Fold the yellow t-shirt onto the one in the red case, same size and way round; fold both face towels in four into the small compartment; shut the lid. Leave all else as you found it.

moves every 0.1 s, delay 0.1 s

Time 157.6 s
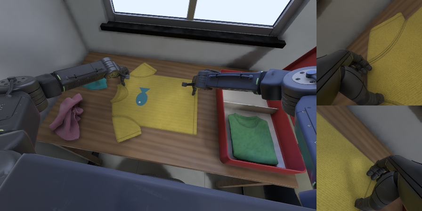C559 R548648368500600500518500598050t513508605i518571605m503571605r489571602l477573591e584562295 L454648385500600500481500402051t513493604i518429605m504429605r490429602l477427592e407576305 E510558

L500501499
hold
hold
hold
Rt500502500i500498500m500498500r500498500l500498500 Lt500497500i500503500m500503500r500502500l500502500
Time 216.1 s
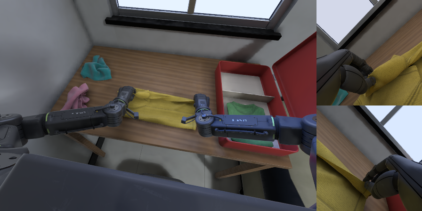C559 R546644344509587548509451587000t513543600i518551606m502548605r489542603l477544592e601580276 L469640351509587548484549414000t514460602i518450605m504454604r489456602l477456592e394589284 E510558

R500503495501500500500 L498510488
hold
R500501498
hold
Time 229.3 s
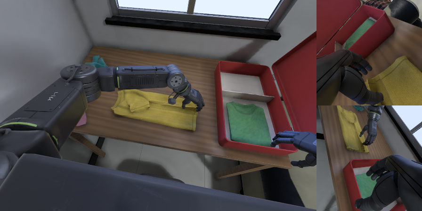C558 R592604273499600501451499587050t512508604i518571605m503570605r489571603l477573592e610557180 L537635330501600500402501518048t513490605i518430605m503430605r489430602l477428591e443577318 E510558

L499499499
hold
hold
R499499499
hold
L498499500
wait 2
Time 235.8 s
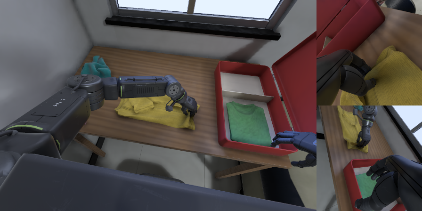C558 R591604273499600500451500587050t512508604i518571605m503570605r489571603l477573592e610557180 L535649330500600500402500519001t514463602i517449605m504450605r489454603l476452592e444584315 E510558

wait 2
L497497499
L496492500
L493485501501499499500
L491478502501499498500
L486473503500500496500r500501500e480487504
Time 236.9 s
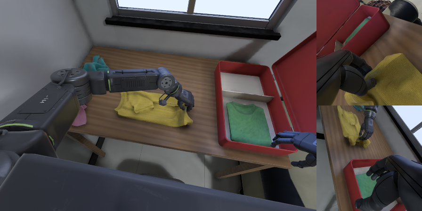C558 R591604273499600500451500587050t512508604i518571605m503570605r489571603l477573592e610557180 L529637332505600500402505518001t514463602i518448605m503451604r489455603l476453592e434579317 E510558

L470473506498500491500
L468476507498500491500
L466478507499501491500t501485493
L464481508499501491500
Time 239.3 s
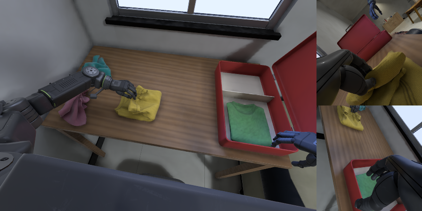C558 R592604273499600500451500587050t512508604i518571605m503570605r489571603l477573592e611557180 L468638348551585491416552516000t514462602i518448606m503451605r489455603l476454592e400586295 E510558

hold
hold
hold
hold
hold
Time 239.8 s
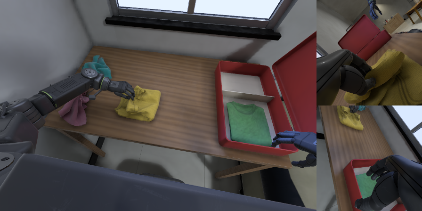C558 R592604273499600500451500587050t512508604i518571605m503570605r489571603l477573592e611557180 L466640348552585491417553515000t514462602i518448606m503451605r489455603l476454592e401587295 E510558

L499499498501500502500
L498498497501501505500
L497498497501501507500t500491496i499512496m500504498r500499500l500499500
L498498497501500508500t499503501i499505499m500500499r500495500l500495500
L499498498501500508500t498511502i500500499m500497500r500493499l500493500
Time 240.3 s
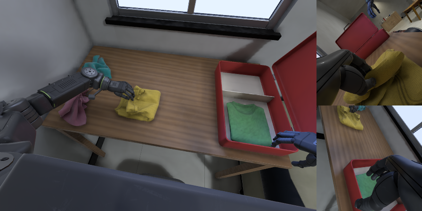C558 R592604273499600500451500587050t512508604i518571605m503570605r489571603l477573592e611557180 L465640347548587491414549516000t514462602i518448606m503451605r489455603l477454592e400586294 E510558

L499498498501500507500t499511503r500494500l500494500
L500498499501500506500t499514502i500495500m500494501r500493500l500493500
L499498499501500506500t500506501i500497500m500497500r500496500l500496500
L499498499502500506500t500507500i500494500m500494500r500493500l500493500
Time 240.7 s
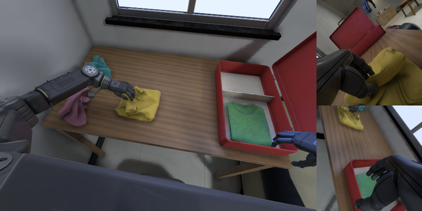C558 R592604273499600500451500587050t512508604i518571605m503570605r489571603l477573592e611557180 L465639347540591492410541517014t513474604i518447605m503447605r489447602l477446592e398584295 E510558

L499499499502500506500t500501500i500498500m500498500r500498500l500498500
L500499499501500506500t500506500i500494500m500494500r500493500l500493500
L500499499501500506500t500502500i500498500m500498500r500498500l500498500
L501498499501500506500t500507500i500493500m500493500r500493500l500493500
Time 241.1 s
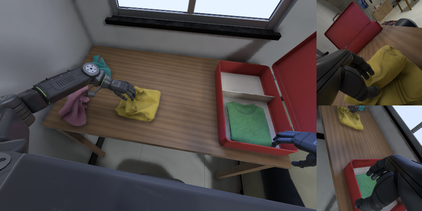C558 R592604273499600500451500587050t512508604i518571605m503570605r489571603l477573592e611557180 L464639347533594494408534518025t512479605i518442605m503442605r489442602l476440592e397582295 E510558

L500497499501500507500t500501500i500498500m500498500r500499500l500499500e498491503
L501496498501500507500t500506500i500494500m500494500r500494500l500494500
L502495498502500508500t500502500i500498500m500498500r500498500l500498500
L503496498502500508500t500507500i500493500m500493500r500493500l501495500
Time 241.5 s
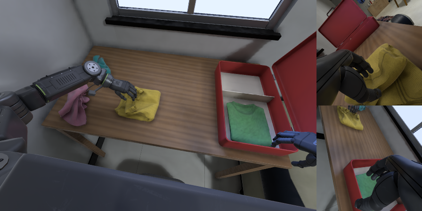C558 R592604273499600500451500587050t512508604i518571605m503570605r489571603l477573592e611557180 L464639347526597495405526518034t512484605i518437605m503437605r489437602l476435592e396579296 E510558

L503495498502500508500t500502500i500498500m500499500r500498500l500498500
L503495498501500508500t500507500i500494500m500494500r500494500l500493500
L503494498501500508500t500502500i500499500m500498500r500498500l500498500
L503495498501500508500t500507500i500493500m500493500r500493500l500494499
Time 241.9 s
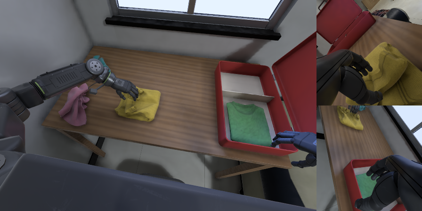C558 R592604273499600500451500587050t512508604i518571605m503570605r489571603l477573592e611557180 L465638347516599498403516518044t512489605i518432605m503432605r489432602l477429592e396577297 E510558

L503495498502500508500t500502500i500498500m500498500r500498500l500499500
L503495498502500509500t500507500i500493500m500493500r500493500l500496499
L503494498502500509500t500503500i500498500m500497500r500498500
L503494498501500508500t500508500i500493500m500493500r500493500l500494497
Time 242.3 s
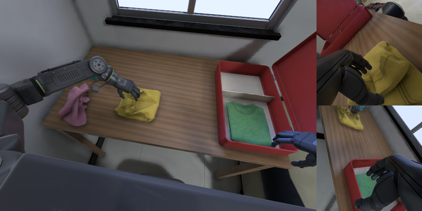C558 R592604273499600500451500587050t512508604i518571605m503570605r489571603l477573592e611557180 L466636346506600499402506519055t512494605i518427605m503427605r489426602l476425592e396575298 E510558

L503495498501500508500t500503500i500497500m500497500r500497500l500496498
L503496498501500508500t501508500i500492500m500493500r500492500l500493497
L503495498502500509500t501503500i500496500m500496500r500496500
L503495498502500508500t500507499i499495500m500492500r500492500l499492496
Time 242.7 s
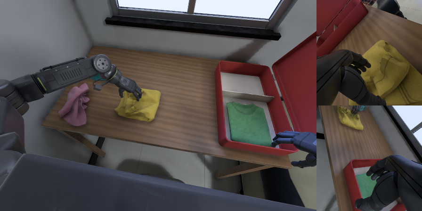C558 R592604273499600500451500587050t512508604i518571605m503570605r489571603l477573592e611557180 L467635346495600501402495518069t512501605i518420606m503420605r489420603l477422591e397573300 E510558

L503495497501500508500t500503499i500497500m500496500r500497500
L502496498501500507500t500506499i500494499m500494500r500494499l499494497e504493507
L501496498501500506500
hold
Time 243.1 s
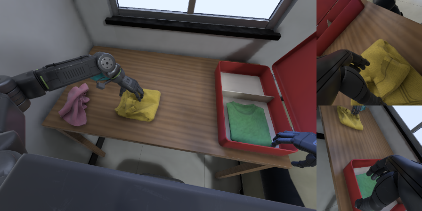C558 R592604273499600500451500587050t512508604i518571605m503570605r489571603l477573592e611557180 L467633345486599503403486518081t513507604i518413605m503413605r489413602l477416588e398571302 E510558

hold
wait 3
L500500499
L501500499
hold
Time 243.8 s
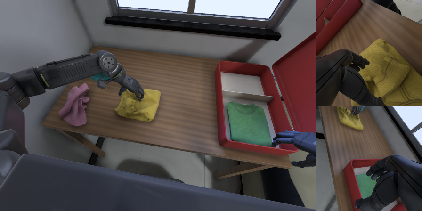C558 R592604273499600500451500587050t512508604i518571605m503570605r489571603l477573592e611557180 L467632345483598504403482518081t513510603i518412605m503411605r489410602l476412586e399570303 E510558

hold
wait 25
L499500499
L499503499500500501500
L499506498500500502500
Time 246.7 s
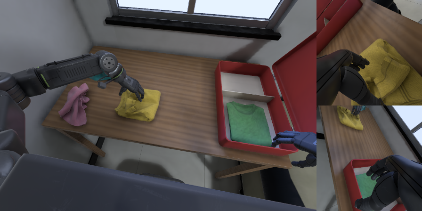C558 R592604273499600500451500587050t512508604i518571605m503570605r489571603l477573592e611557180 L468633345483598503403482518081t513510603i518412605m503411605r489410602l476412586e399570303 E510558

L499511497501500504500
L498515497501500505500
L496516497501500505500
L493514498501500505500
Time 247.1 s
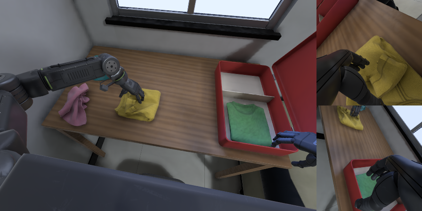C558 R592604273499600500451500587050t512508604i518571605m503570605r489571603l477573592e611557180 L467637345478598504404478518081t513510603i518412605m503411605r489410602l476412586e400571303 E510558

L488509500
L484504501
L481501502
L480500502
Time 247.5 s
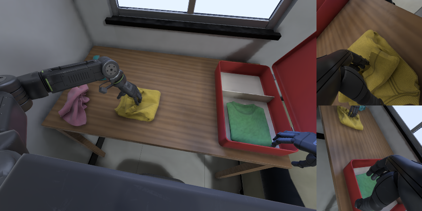C558 R592604273499600500451500587050t512508604i518571605m503570605r489571603l477573592e610557180 L463640345475597505405474518081t513510603i518412605m503411605r489410602l476412586e399572303 E510558

L481500502
L481500503
L481500503
L481500503
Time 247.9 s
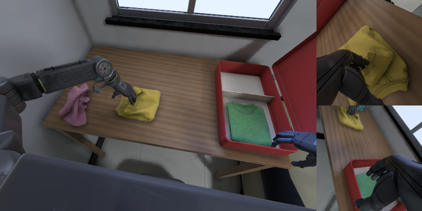C558 R592604273499600500451500587050t512508604i518571605m503570605r489571603l477573592e611557180 L456640346475597505405474518081t513510603i518412605m503411605r489410602l476412586e396571300 E510558

L480500502
L480501502
L481501503
L482501503
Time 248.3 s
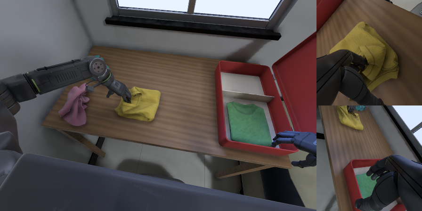C558 R592604273499600500451500587050t512508604i518571605m503570605r489571603l477573592e611557180 L450640347475597505405474518081t513510603i518412605m503411605r489410602l476412586e394570298 E510558

L485500502
L487500501
hold
hold
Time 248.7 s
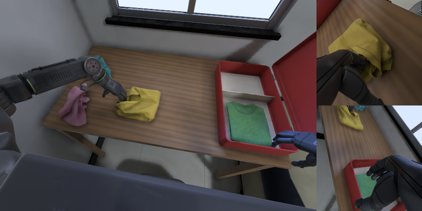C558 R592604273499600500451500587050t512508604i518571605m503570605r489571603l477573592e611557180 L445641348475597505405474518081t513510603i518412605m503411605r489410602l476412586e392570297 E510558

hold
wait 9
L496500500
L492500500
L487501500
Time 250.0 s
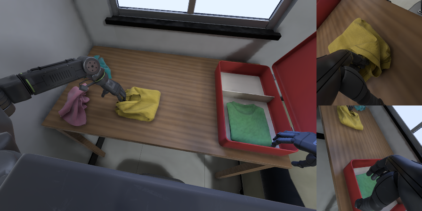C558 R592604273499600500451500587050t512508604i518571605m503570605r489571603l477573592e611557180 L444641349475597505405474518081t513510603i518412605m503411605r489410602l476412586e392570296 E510558

L484501501
L481502501
L480501501
L480501501
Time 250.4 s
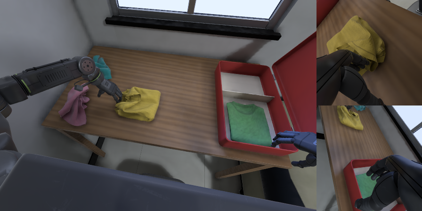C558 R592604273499600500451500587050t512508604i518571605m503570605r489571603l477573592e611557180 L438641349475597505405474518081t513510603i518412605m503411605r489410602l476412586e391569295 E510558

L481500501
L481500502500500501500e497495498
L481499502
L483493502
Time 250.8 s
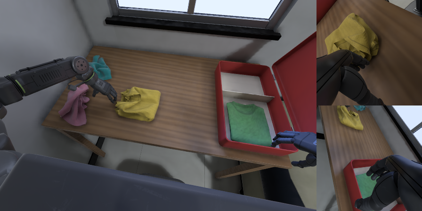C558 R592604273499600500451500587050t512508604i518571605m503570605r489571603l477573592e611557180 L432642350475597505405474518081t513510603i518412605m503411605r489410602l476412586e389569293 E510558

L487486502
L494477502
L500470502
L507467502
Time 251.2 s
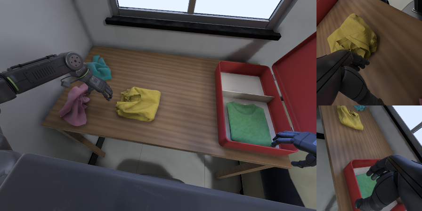C558 R592604273500600500451500587050t512508604i518571605m503570605r489571603l477573592e611557180 L428637351474597505405474518081t513510603i518412605m503411605r489410602l476412586e388566292 E510558

L512467503
L524473503
L535481504
L544489503
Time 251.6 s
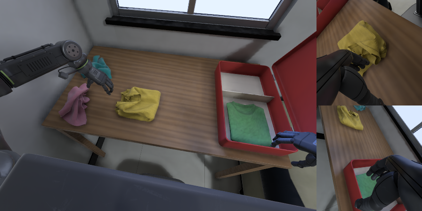C558 R592604273500600500451500587050t512508604i518571605m503570605r489571603l477573592e611557180 L433626352474596505405474518081t513510603i518412605m503411605r489410602l476412586e388563293 E510558

L547493504e518503520
L548495503e520503521
L548496503e522503522
L548497503
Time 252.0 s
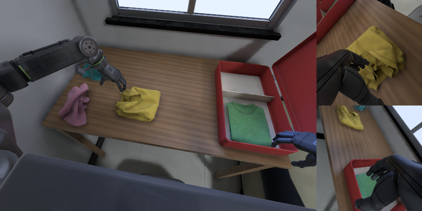C558 R592604273499600500451500587050t512508604i518571605m503570605r489571603l477573592e611557180 L449624353474596505405473518081t513510603i518412605m503411605r489410602l476412586e393564300 E510558

L547496504500500499500
L540497503
L531497502
L518498500
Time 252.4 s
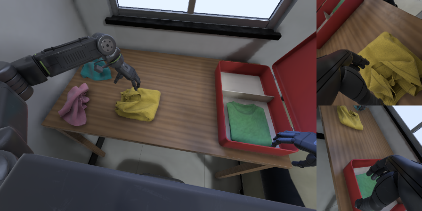C559 R592604273499600500451500587050t512508604i518571605m503570605r489571603l477573592e610557180 L465623355474596504405474518081t513510603i518412605m503411605r489410602l476412586e402566307 E510558

hold
hold
hold
hold
hold
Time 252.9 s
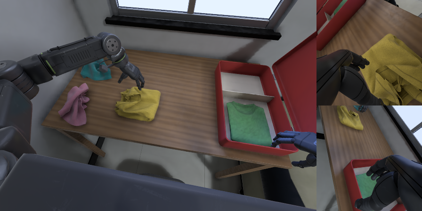C558 R592604273499600500451500587050t512508604i518571605m503570605r489571603l477573592e610557180 L468622355474597505405474518081t513510603i518412605m503411605r489410602l476412586e405566309 E510558

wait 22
L501505498
L503511495
L505520492
L507525490
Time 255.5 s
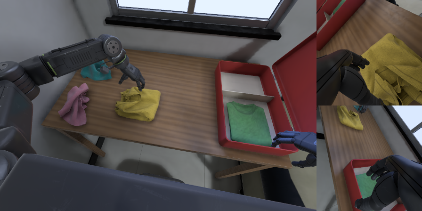C558 R592604273499600500451500587050t512508604i518571605m503570605r489571603l477573592e610557180 L469625354474597505405474518081t513510603i518412605m503411605r489410602l476412586e405567308 E510558

L507529489
L506528490
L503525493
L500520496
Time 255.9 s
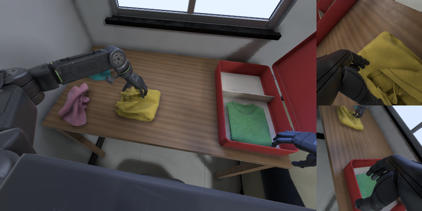C558 R592604273499600500451500587050t512508604i518571605m503570605r489571603l477573592e610557180 L471634351474597504405474518081t513510603i518412605m503411605r489410602l476412586e406571308 E510558

L497517499
L495514500e501503499
L491510501e498500498
L487504501
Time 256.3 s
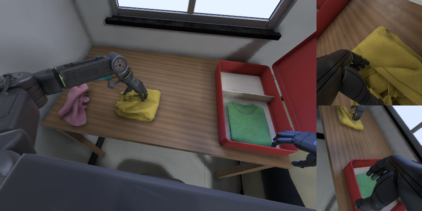C558 R592604273499600500451500587050t512508604i518571605m503570605r489571603l477573592e610557180 L470641351475597504405474518081t513510603i518412605m503411605r489410602l476412586e407574307 E510558

L484501501
L483499502
L483500502
L483500502
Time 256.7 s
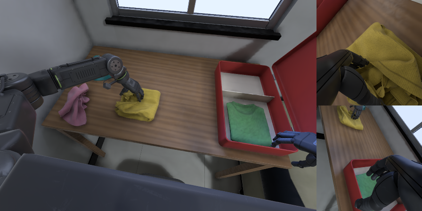C558 R592604273499600500451500587050t512508604i518571605m503570605r489571603l477573592e610557180 L465641351475597505405474518081t513510603i518412605m503411605r489410602l476412586e404573306 E510558

L483500502
L483499502
L483499501
L483500501
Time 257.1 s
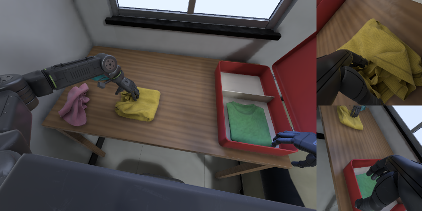C558 R592604273499600500451500587050t512508604i518571605m503570605r489571603l477573592e611557180 L459641352475597505405474518081t513510603i518412605m503410605r489410602l476412586e402573304 E510558

L483500501
L483500502
L483499502
L483499502
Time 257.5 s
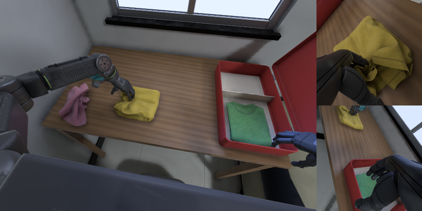C558 R592604273499600500451500587050t512508604i518571605m503570605r489571603l477573592e611557180 L454642353475597504405474518081t513510603i518412605m503410605r489410602l476412586e400572303 E510558

L484499501
L484500501
L486500501
L489500501
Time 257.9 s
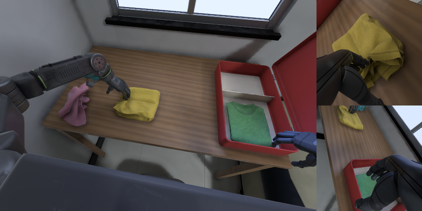C558 R592604273499600500451500587050t512508604i518571605m503570605r489571603l477573592e611557180 L448642354475597505405474518081t513510603i518412605m503410605r489410602l476412586e398572301 E510558

hold
L497499500
L499499499
hold
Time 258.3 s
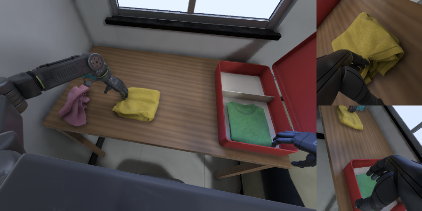C558 R592604273499600500451500587050t512508604i518571605m503570605r489571603l477573592e611557180 L446642354475597504405474518081t513510603i518412605m503410605r489410602l476412586e397572300 E510558

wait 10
L497500500
L494500500
L489500501
L486500501
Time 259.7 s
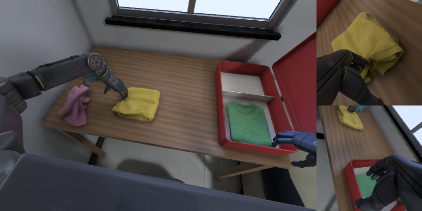C558 R592604273499600500451500587050t512508604i518571605m503570605r489571603l477573592e611557180 L445642354475597505405474518081t513510603i518412605m503410605r489410602l476412586e397572300 E510558

L484500501
L483500501501500500500
L484500501
L484500501
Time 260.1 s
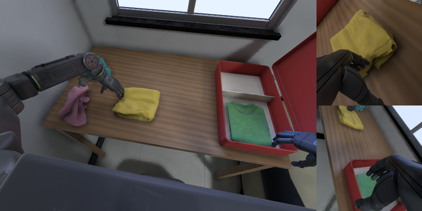C558 R592604273499600500451500587050t512508604i518571605m503570605r489571603l477573592e611557180 L440642355475597505405474518081t513510603i518412605m503410605r489410602l476412586e395571299 E510558

L484500502
L483499502e497495499
L483499502
L484498501
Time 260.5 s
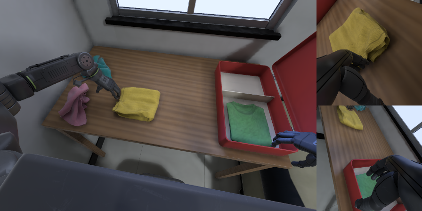C558 R592604273499600500451500587050t512508604i518571605m503570605r489571603l477573592e611557180 L435642356475597505405474518081t513510603i518412605m503410605r489410602l476412586e394571298 E510558

L486493501
L489484500
L493475500
L498470499i500499500r500501500l500501500
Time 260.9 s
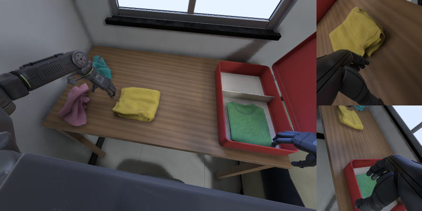C558 R592604273499600500451500587050t512508604i518571605m503570605r489571603l477573592e611557180 L430640357475597505405474518081t513510603i518412605m503410605r489410602l476412586e392569297 E510558

L510469497500500499500
L522471494499500497500t500498501i500501500m500502500r500502500l500501501
L536479492499500496500l501502501
L545487490499500495500i500502501m500503500r500502500l501503502
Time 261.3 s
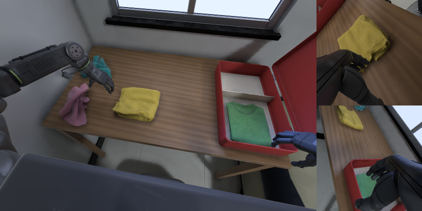C558 R592604273499600500451500587050t512508604i518571605m503570605r489571603l477573592e611557180 L432630356476597506405475518081t513510603i518412605m503411605r489411602l476413586e390565296 E510558

L550493488499500494500l500501501
L552495488499500493500t500498501i500502501m500502500r500502500e510503510
L552496488499500493500
L552496488499500494500t500497500i500502500m500502500r500502500l500502501
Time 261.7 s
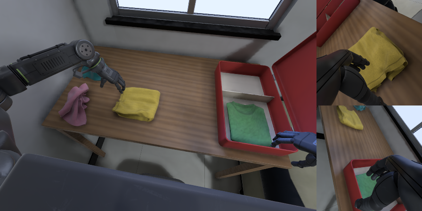C558 R592604273499600500451500587050t512508604i518571605m503570605r489571603l477573592e611557180 L449626352482598504403481518081t513508604i518414605m503414605r489413602l476414587e393566298 E510558

L552496488499500494500t500497501i500501500m500501500
L552495488499500493500t500490502i500503501m500503500r500503500l500502501
L552495488499500493500t500498500i500501500
L551496488499500493500t500498500i500504500m500503500r500503500l500501501
